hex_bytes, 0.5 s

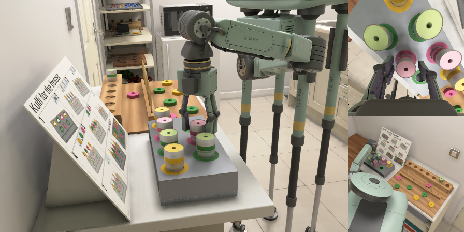R 46 333 749, 0 100 0, -85 0 52, 60. Base. Camera 1296, -2 37 93, 100 4 0

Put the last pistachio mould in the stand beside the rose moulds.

7F08136A1800800800804800800800
